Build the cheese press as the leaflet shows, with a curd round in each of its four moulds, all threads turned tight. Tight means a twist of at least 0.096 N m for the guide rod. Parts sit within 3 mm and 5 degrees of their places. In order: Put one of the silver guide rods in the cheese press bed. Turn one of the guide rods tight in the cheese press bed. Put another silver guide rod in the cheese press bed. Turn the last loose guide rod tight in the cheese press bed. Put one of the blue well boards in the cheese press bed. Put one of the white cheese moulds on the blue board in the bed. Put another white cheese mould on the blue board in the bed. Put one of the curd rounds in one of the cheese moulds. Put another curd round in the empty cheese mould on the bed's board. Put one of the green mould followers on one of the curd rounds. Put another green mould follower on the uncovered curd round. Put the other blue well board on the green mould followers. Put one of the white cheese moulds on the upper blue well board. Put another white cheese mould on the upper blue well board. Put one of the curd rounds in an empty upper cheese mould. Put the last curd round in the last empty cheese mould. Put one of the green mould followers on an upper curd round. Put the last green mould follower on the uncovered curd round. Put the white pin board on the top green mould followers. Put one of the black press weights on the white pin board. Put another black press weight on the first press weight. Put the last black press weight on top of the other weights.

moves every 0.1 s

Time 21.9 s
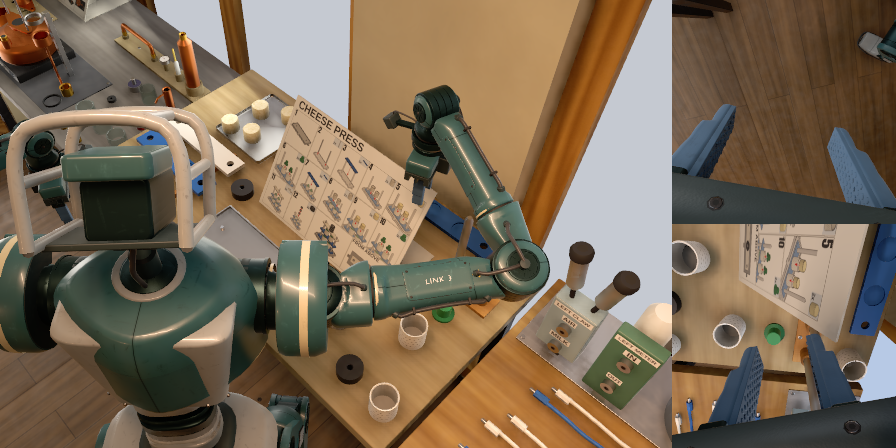C551 R547726448499600500540500592037e573698384 L355765469500600500529500404076e312700409

R533506500500482499500
R532509499500482500500
R531512499500481500500
R530514498500481500500
R529515498500482500500
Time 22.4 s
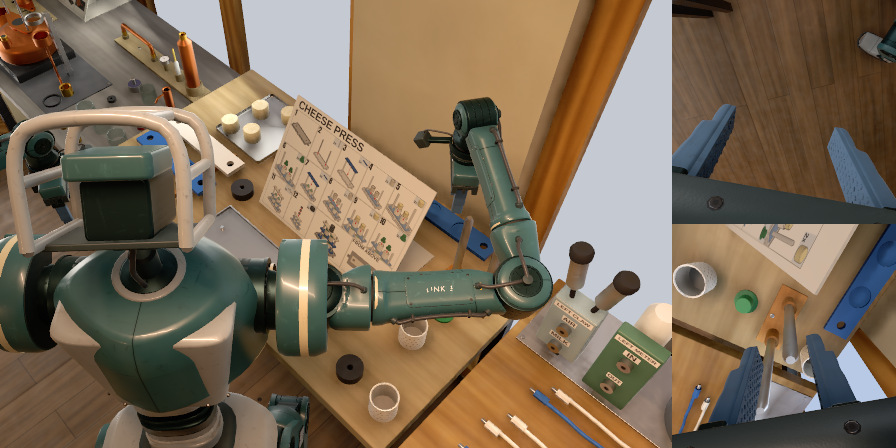C551 R565732448499600500507500600037e574700378 L355765469500600500529500404076e312700409

R524513498500485500500
R518510498500489499500
R510505499501494499500
hold
R500500500500499500500
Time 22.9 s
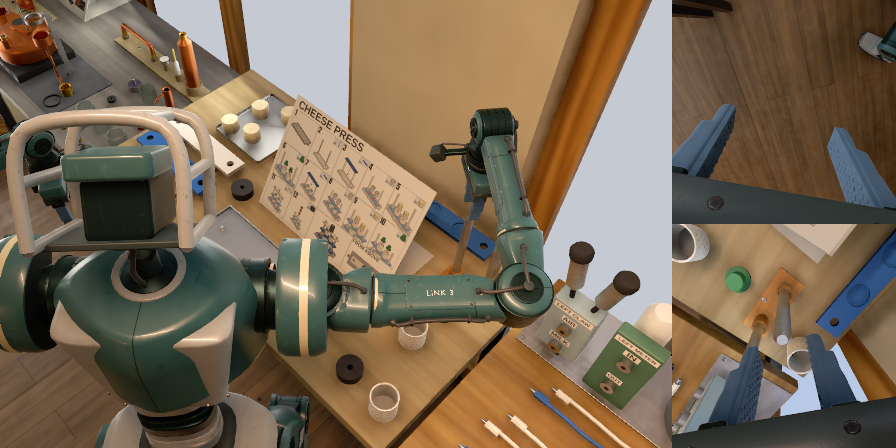C551 R571736447500600500493500600037e574701375 L355765469500600500529500404076e312700410

R500500500
hold
R500503500
R500516500
R500530500
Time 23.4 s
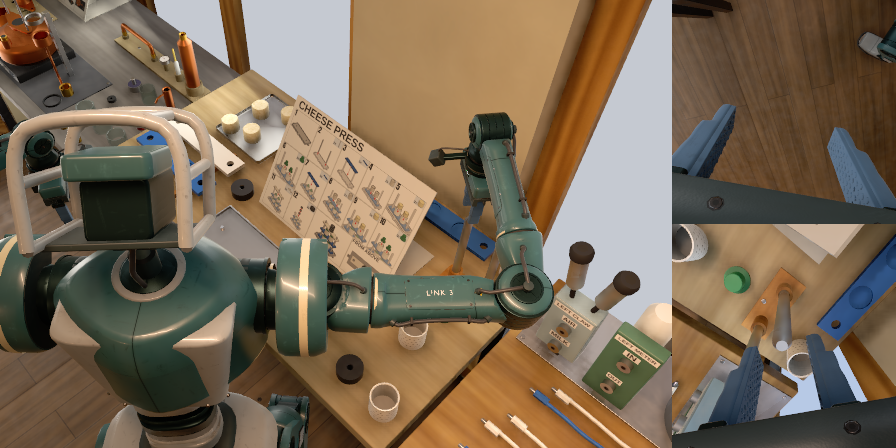C551 R571740447500600500492500600037e574702374 L355765469500600500529500404076e312700410

R500533500
R500528500
R500522500
R500516500
R500509499
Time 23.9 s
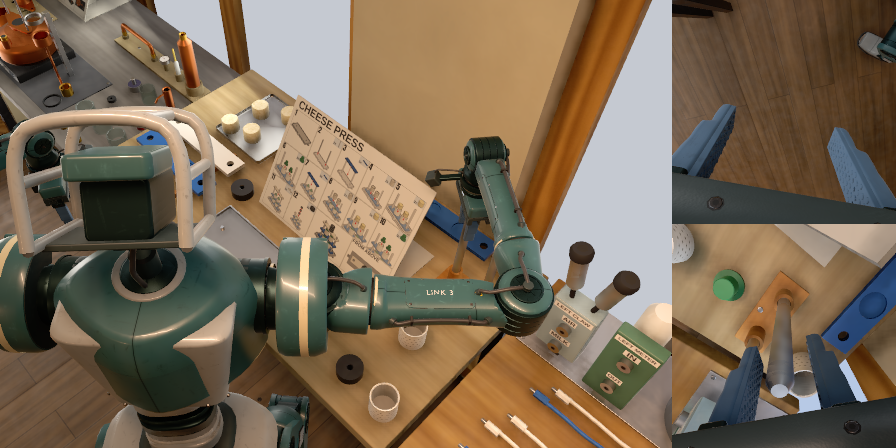C551 R571753447500600500492500600037e574702372 L355765469500600500529500404076e312700410

hold
R500500500
hold
R500500500500500500463
R500500500
hold
